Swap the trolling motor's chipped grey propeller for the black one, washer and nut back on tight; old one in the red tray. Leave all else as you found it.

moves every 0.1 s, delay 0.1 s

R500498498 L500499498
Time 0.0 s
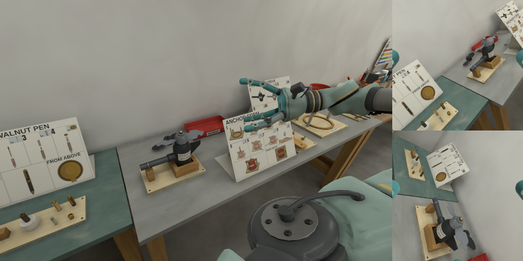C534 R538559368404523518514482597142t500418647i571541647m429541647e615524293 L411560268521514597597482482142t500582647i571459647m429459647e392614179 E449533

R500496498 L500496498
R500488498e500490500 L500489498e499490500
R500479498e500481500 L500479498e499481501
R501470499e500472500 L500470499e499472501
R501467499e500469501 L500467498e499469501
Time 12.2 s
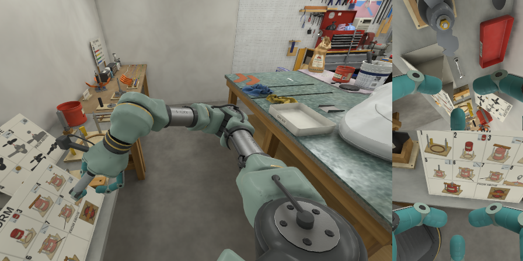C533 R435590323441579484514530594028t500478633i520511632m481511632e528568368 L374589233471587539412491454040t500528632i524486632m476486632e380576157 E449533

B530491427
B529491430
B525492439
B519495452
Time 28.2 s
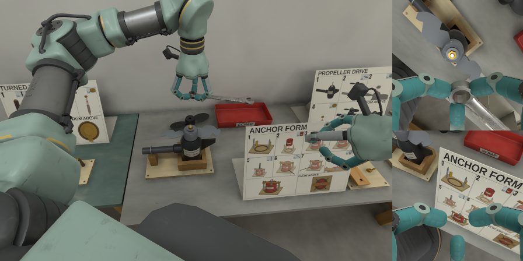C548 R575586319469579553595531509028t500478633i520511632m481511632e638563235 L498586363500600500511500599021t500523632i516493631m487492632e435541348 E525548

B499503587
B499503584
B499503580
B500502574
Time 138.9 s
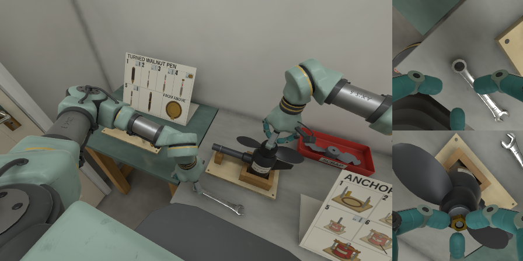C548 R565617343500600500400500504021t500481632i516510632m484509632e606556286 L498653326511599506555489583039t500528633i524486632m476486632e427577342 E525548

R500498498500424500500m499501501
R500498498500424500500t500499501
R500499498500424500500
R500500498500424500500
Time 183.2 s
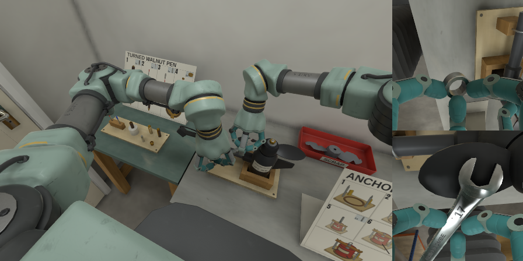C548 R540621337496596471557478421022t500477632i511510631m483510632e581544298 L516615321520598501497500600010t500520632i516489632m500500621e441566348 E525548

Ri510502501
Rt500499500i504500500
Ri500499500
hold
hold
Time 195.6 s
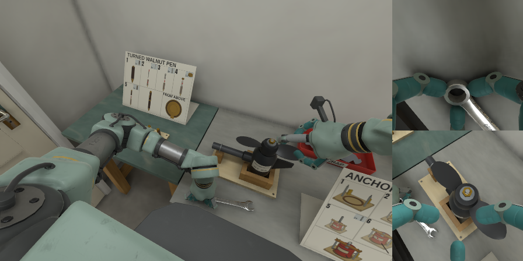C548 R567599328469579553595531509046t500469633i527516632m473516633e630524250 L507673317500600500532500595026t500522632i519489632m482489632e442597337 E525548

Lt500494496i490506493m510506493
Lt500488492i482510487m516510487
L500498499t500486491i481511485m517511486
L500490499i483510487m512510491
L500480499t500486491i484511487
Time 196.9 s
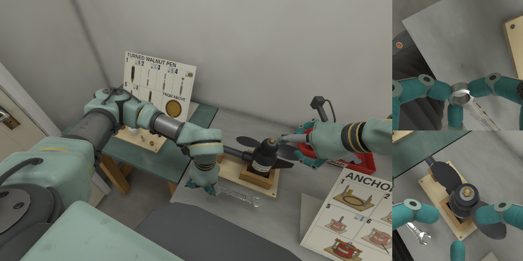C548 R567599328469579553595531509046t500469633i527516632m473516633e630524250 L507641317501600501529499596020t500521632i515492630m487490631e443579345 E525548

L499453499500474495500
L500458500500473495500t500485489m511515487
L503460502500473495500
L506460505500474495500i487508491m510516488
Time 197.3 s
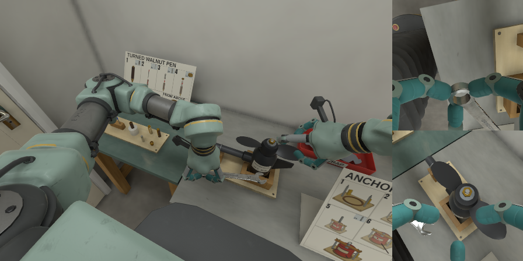C548 R567599328469579553595531509046t500469633i527516632m473516633e630524250 L507624317505600502503498600020t500522632i515492630m487490631e442572347 E525548

L512467509500480496500
L516477512500486497500
L514488510500493498500
R499499499500499500500 L508494506
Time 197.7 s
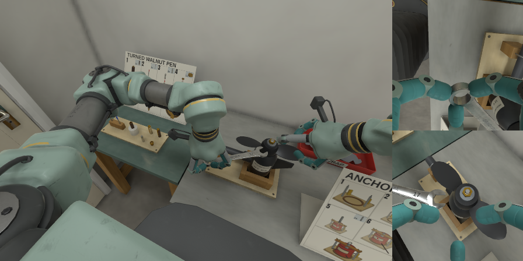C548 R567599328469579553595531509046t500469633i527516632m473516633e630524250 L510613320509600503478499598020t500522632i514492630m487490631e443567348 E525548

hold
Lt500484488i488508492m510516487
hold
hold
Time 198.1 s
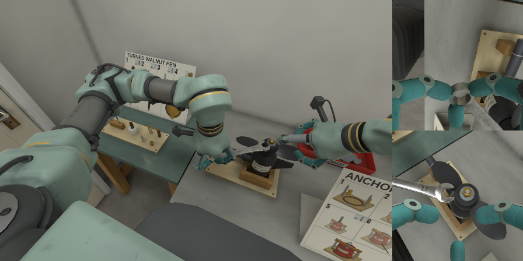C548 R567599328469579553595531509046t500469633i527516632m473516633e630524250 L512612322509599503476499597020t500522632i514492630m487490631e444567348 E525548

L501502499501500498500
L503505500501499496500i489507493m509517488
L505509501502499494500
L505509502502499493500
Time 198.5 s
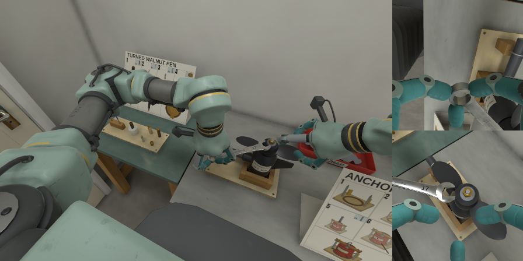C548 R567599328469579553595531509046t500469633i527516632m473516633e630524250 L513613322511599504476499597020t500522632i514492630m487490631e444568348 E525548

L505509501503499493500
L504508501502499494500
L503505500
hold
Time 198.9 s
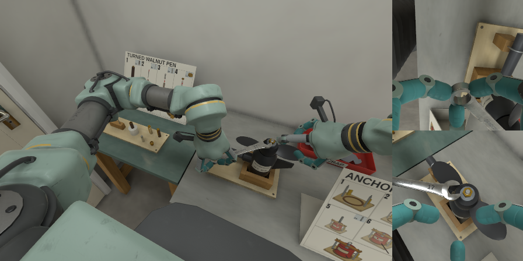C548 R567599328469579553595531509046t500469633i527516632m473516633e630524250 L515616323517598506474499597020t500522632i514492630m486491631e442572347 E525548

Li490507494m509518487
L500499499
hold
hold
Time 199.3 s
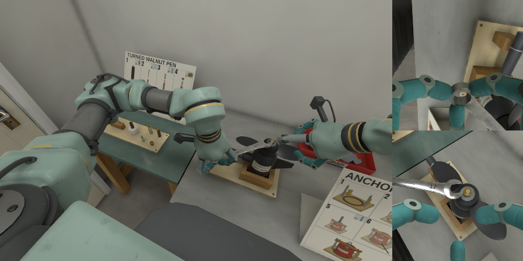C548 R567599328469579553595531509046t500469633i527516632m473516633e630524250 L516617323519598507474499597020t500522632i514492630m486491631e442573347 E525548

Li491507495
L499498499500502500500
hold
L500498500500503500500
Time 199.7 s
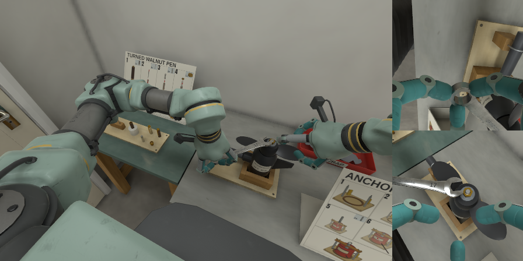C548 R567599328469579553595531509046t500469633i527516632m473516633e630524250 L516617323519598506474499597020t500523632i513492631m486492631e442573347 E525548

L500500500500502500500
L500500500500502500500
hold
L499499499500501500500t500483487i493507494
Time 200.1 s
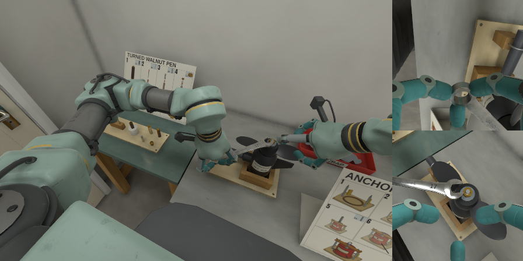C548 R567599328469579553595531509046t500469633i527516632m473516633e630524250 L516618323518598506477499597020t500523632i513493631m486492631e442573347 E525548

hold
hold
hold
L500499498500500500500
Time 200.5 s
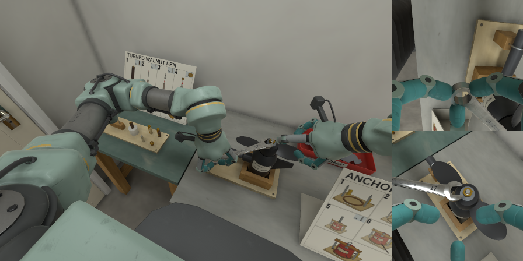C548 R567599328469579553595531509046t500469633i527516632m473516633e630524250 L516618323518598505478499598020t500523632i514493630m486492631e442573347 E525548

Li493508495m509517488
L500499497500501501500
L500499497500501501500
L500499498500501501500
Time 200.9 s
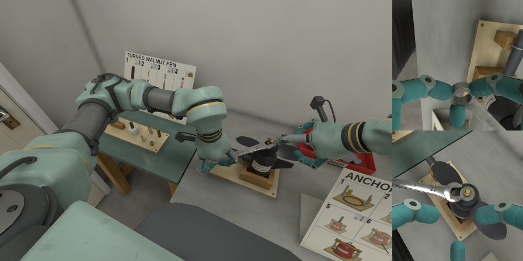C548 R567599328469579553595531509046t500469633i527516632m473516633e630524250 L516618323518598505478499598020t500523632i514493630m486492631e442573347 E525548

hold
hold
Li494508496
hold
hold
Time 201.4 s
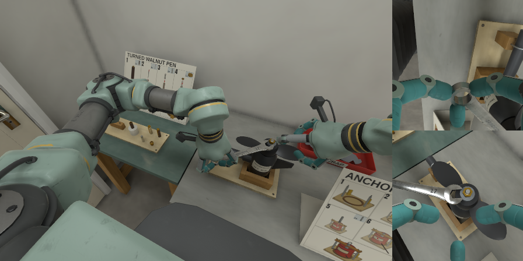C548 R567599328469579553595531509046t500469633i527516632m473516633e630524250 L516618323516599504479499598020t500523632i514493630m486492631e443572347 E525548

hold
L499498500
L499498500501499500500
L500498500
L501499500501499501500
L502499501
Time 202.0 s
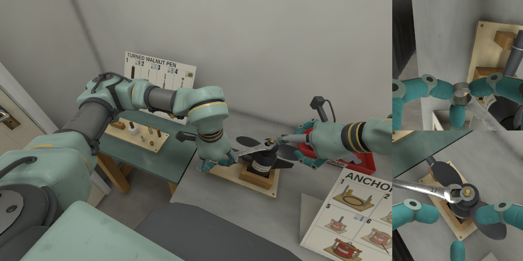C548 R567599328469579553595531509046t500469633i527516632m473516633e630524250 L516618323516599505478499598020t500523632i514494631m486492631e443572347 E525548

L503499501
L503499502
L503499501
L503499502
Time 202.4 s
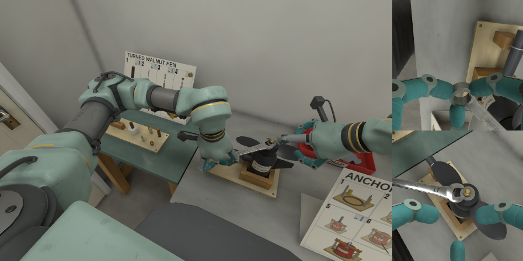C548 R567599328469579553595531509046t500469633i527516632m473516633e630524250 L517618324515599505478498598020t500523632i514494631m486492631e444572347 E525548

L504499502
L505499502
L505499502
L505499502
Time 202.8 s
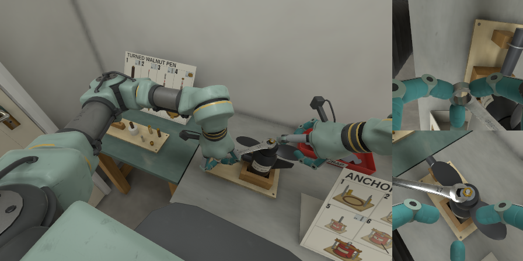C548 R567599328469579553595531509046t500469633i527516632m473516633e630524250 L518618325515599505478498598020t500523632i514494631m486492631e445572347 E525548

L505499503
L505499503
hold
hold
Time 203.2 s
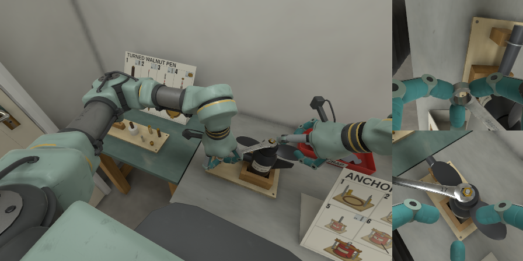C548 R567599328469579553595531509046t500469633i527516632m473516633e630524250 L520618326515599506478498598020t500523632i514494631m486492631e447572348 E525548

hold
L500498500t500483486i495506496
L499498502500501500500
L499499504500503500500
L498499506500504500500
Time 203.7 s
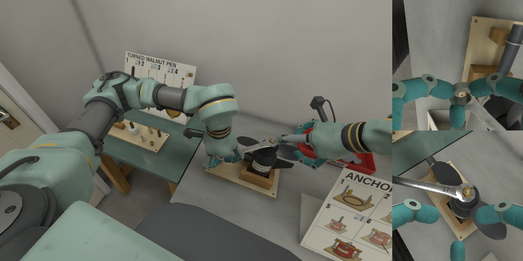C548 R567599328469579553595531509046t500469633i527516632m473516633e630524250 L521618326515599505478498598020t500523631i514495631m486492631e447572348 E525548

L498499506500505500500
L498498507500505500500
L498498507500505500500
L498498507500505500500
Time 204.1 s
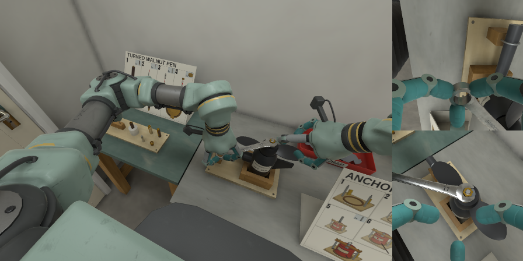C548 R567599328469579553595531509046t500469633i527516632m473516633e630524250 L520618328516599505482498598020t500523631i514495631m486492631e445571348 E525548

L498499507500505499500
L498499507500505499500
L498499507500505500500
L498499507500504500500
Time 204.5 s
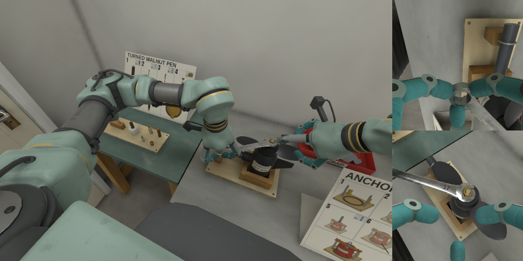C548 R567599328469579553595531509046t500469633i527516632m473516633e630524250 L519618331516599503488498599020t500523631i514494631m486492631e443570348 E525548

L499498507500504500500
L499498507500505500500
L499498508500505500500
L499499508501505500500
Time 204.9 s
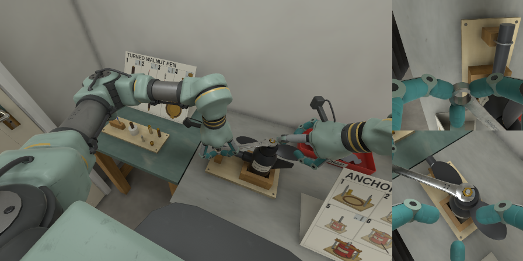C548 R567599328469579553595531509046t500469633i527516632m473516633e630524250 L519618333516599502493499600020t500523631i514494631m486491631e442570347 E525548

L499499508501505500500
L499499508501505500500
L499498508500505500500
L499498508500504499500
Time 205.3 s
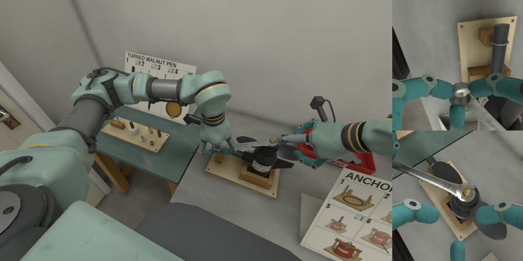C548 R567599328469579553595531509046t500469633i527516632m473516633e630524250 L518618336516599502499498600020t500523631i514494631m486491631e441569348 E525548

L500498508500504499500
L500498509500504499500
L500498509500505500500
L500498509501505500500
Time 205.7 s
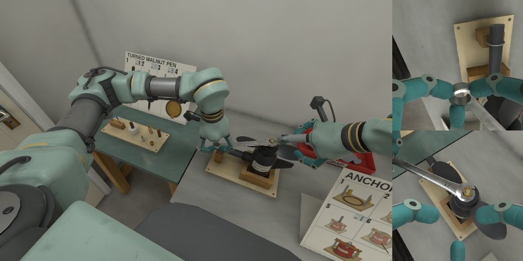C548 R567599328469579553595531509046t500469633i527516632m473516633e630524250 L518618338516599501503499600020t500523631i514494631m486491631e439569347 E525548

L500498508501505500500
L500498509501505500500
L500498509500505500500
L500498509500505500500
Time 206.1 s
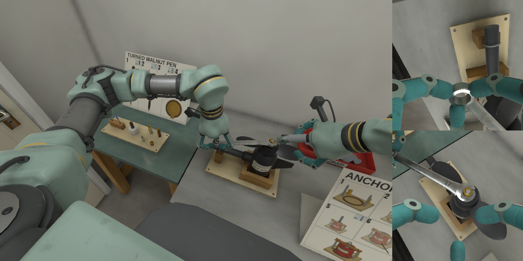C548 R567599328469579553595531509046t500469633i527516632m473516633e630524250 L518618341516599500510498600020t500523631i514494631m486491631e439568348 E525548

L501499509500505500500t500482486m508516489
L501499509501504499500
L501498509501504499500
L501498509501504499500
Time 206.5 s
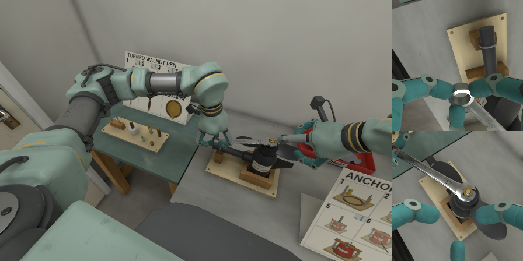C548 R567599328469579553595531509046t500469633i527516632m473516633e630524250 L518619343516599499515499599020t500522631i514494631m486491631e439567348 E525548

L501498509500505500500
L501498509500505500500
L501498509501505500500
L502498510501505500500
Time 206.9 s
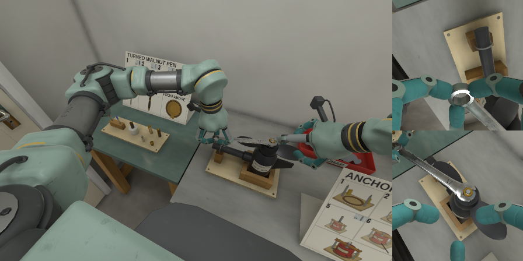C548 R567599328469579553595531509046t500469633i527516632m473516633e630524250 L518618346516599498520499598020t500522631i514494631m486491631e438566348 E525548

L502498509501505500500
L502498509500505500500
L502498509500505499500
L502498509501504499500
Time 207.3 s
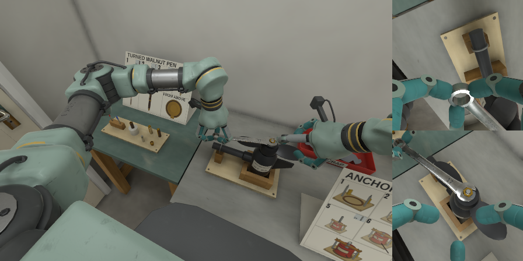C548 R567599328469579553595531509046t500469633i527516632m473516633e630524250 L518618348516599497526499597020t500522631i514493631m486491631e439566348 E525548

L502498509501504499500
L503498509501504500500
L503498509500505500500
L503498510501505500500t500482485i496508496
